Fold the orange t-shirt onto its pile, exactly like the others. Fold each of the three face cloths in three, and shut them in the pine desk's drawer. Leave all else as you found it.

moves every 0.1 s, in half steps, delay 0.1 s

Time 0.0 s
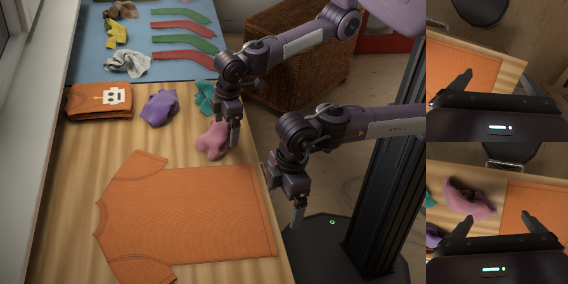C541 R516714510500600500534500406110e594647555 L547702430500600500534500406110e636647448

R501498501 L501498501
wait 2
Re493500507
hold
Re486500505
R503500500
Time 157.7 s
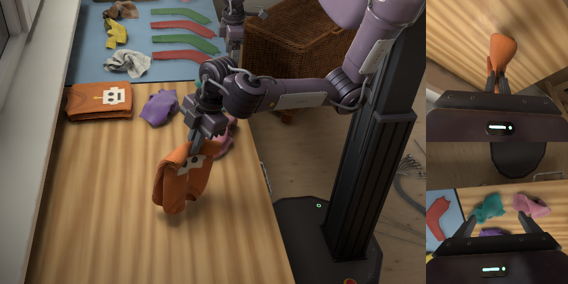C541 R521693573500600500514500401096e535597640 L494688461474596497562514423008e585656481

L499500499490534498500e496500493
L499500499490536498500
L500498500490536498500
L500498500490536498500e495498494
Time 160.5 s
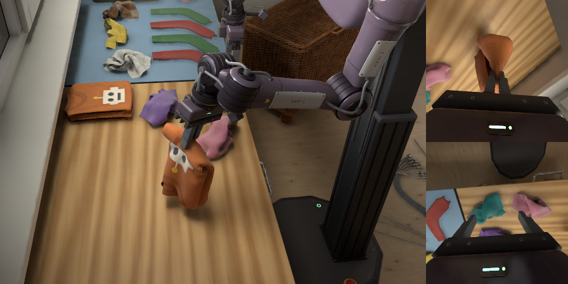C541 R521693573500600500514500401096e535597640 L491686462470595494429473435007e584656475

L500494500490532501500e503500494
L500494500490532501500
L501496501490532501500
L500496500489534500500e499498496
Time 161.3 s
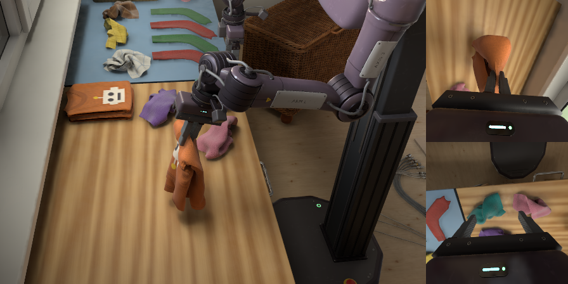C541 R521693573500600500514500401096e535597640 L490685463466594495408465483007e586657474

L501494504495506515500
L501494504496500523500
L504494507496500525500e555466342
L504494510496500528500e550444340
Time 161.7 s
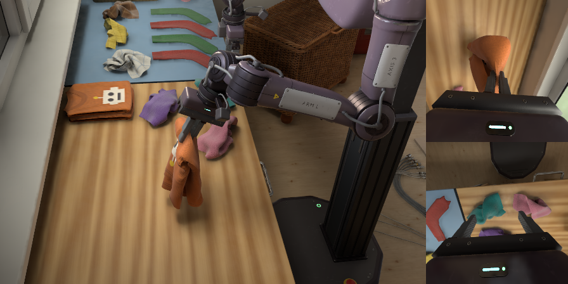C541 R521693573500600500514500401096e535597640 L489684464455589492412454487007e592656457

L504492516498502532500e536424351
L502492517498502532500
L502490517498502532500
L504490513498500532500
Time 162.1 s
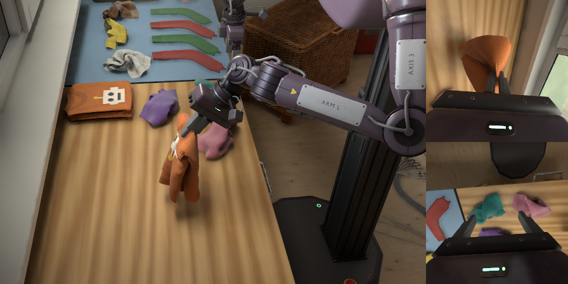C541 R521693573500600500514501401096e535597640 L490683468436576491424435489007e600641425

L504492510496500531500
L505490509495500530500
L505490509495498530500
L505490509496498528500
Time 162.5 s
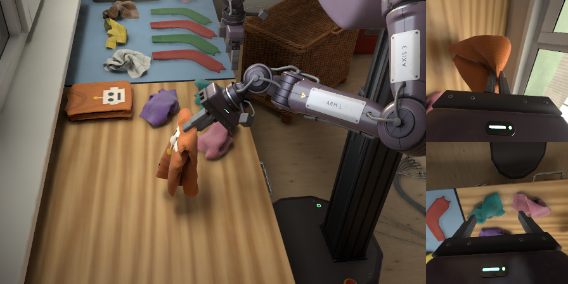C541 R521693573500600500514501401096e535597640 L491681470421560489440420492007e595630414

L504490507498498524500
L504494504497498517500
hold
L501498501500500503500
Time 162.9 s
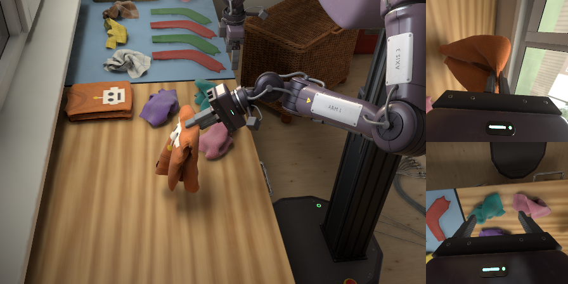C541 R521693573500600500514500401096e535597640 L491680472413548487453412493007e594634418

hold
hold
hold
hold
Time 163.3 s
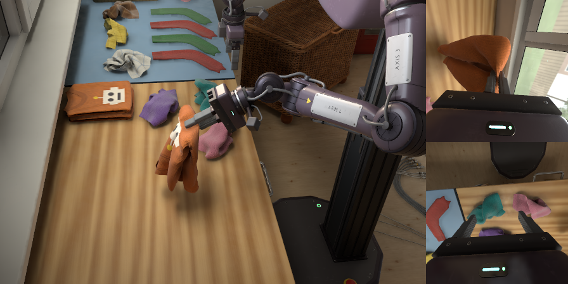C541 R521693573500600500514500401096e535597640 L491680472413547487453412493007e594634418

hold
hold
hold
hold
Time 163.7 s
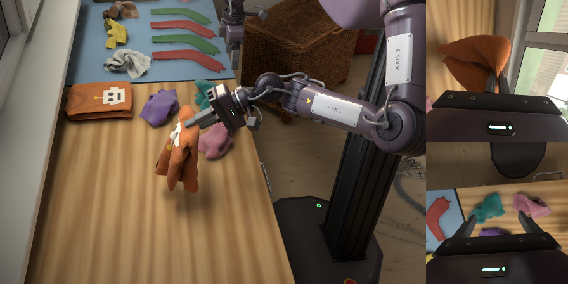C541 R521693573500600500514500401096e535597640 L491680472413547487453412493007e594634418

hold
hold
hold
L504510496501500499500
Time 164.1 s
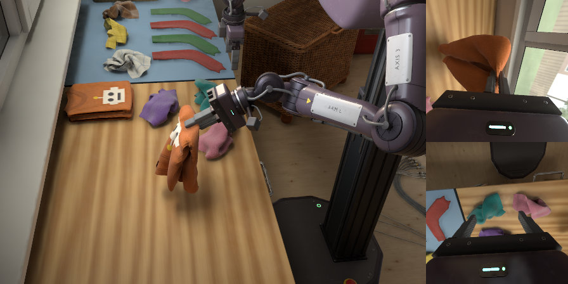C541 R521693573500600500514500401096e535597640 L491680472413548487453412493007e594634418

L504522493502500496500
L505526490500500494500
L507526490500500492500
L509526492502500493500
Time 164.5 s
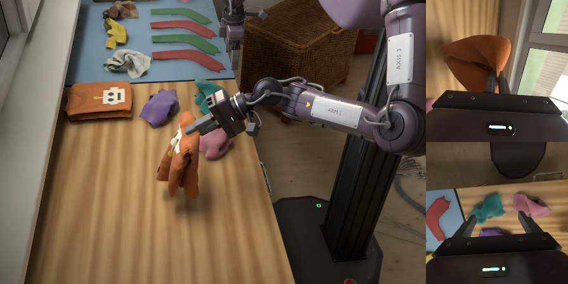C541 R521693573500600500514500401096e535597640 L491685471415551488450414492007e594634417

L509526495502500493500
L510526496502500493500
L510526496500500494500
L513524499
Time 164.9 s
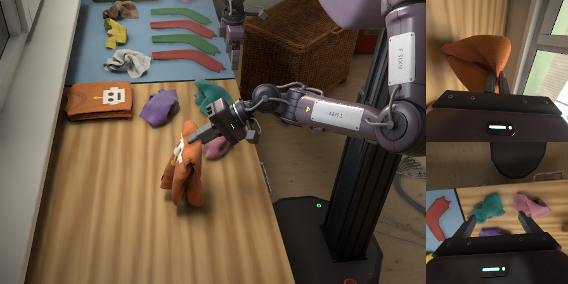C541 R521693573500600500514500401096e535597640 L493691469418556488445417491007e595633417

L516524502
L521524502500500503500
L527522502500500506500
L532524502
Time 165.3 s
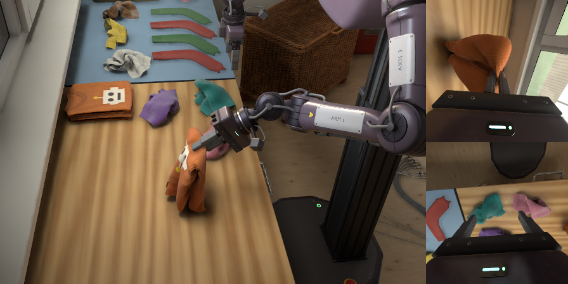C541 R521693573500600500514500401096e535597640 L497697469417555488446416492007e597635418

L534524504498500504500e505504506
L534524504498500504500
L532524502498500504500
L534526504500500506500
